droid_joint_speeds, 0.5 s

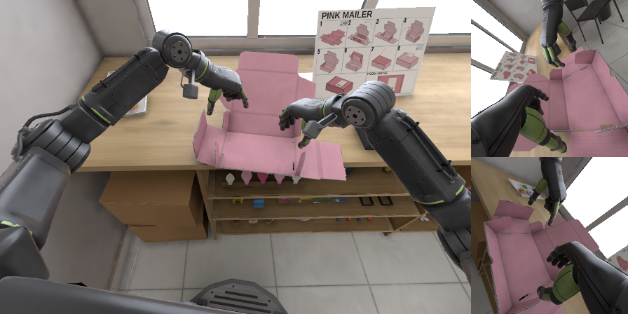R joints 48 32 -43 107 50 -75 11, 518 -86 931, 9 6 -99, 76 64 11, 54, tips 15 12 124, 21 81 125, 4 81 126, -12 82 122, -27 83 109. L joints 64 31 -53 83 77 -69 -32, 578 97 951, 16 0 -99, -35 93 -6, 64, tips 15 8 124, 15 -98 126, 6 -44 74, -10 -40 66, -21 -39 60. Torso joints 409. Base. Head 8 53. Camera 97 9 1369, 59 9 -80, 14 -99 0

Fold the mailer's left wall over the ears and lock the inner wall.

[0.33, -0.28, -0.14, -0.82, 0.71, -0.07, -1.26, 0.44, 0.000, 0.000, 0.000, 0.000, 0.000, 0.000, 0.000, 0.000, 0.000, 0.000, 0.000, 0.000, 0.000, 0.000, 0.000, -0.14, 0.13, 0.04, 0.07, -0.13, 0.33, -0.35, 0.69, 0.000, -0.035, 0.001, 0.000, 0.024, 0.000, 0.000, 0.000, 0.000, 0.000, 0.000, 0.000, 0.000, 0.000, 0.000, 0.000, 0.000, 0.000, 0.000, 0.00, 0.00]
